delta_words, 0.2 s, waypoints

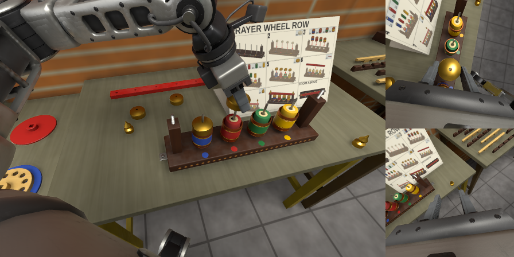R 455 151 140, 17 71 69, 97 0 -24, 43. L 102 235 298, 48 87 12, 24 0 -97, 51. Base. Head 22 49. Camera 1168, 0 75 66, 100 0 0

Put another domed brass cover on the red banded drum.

R right 0 ccw 1 L down 28 close 4 E501500
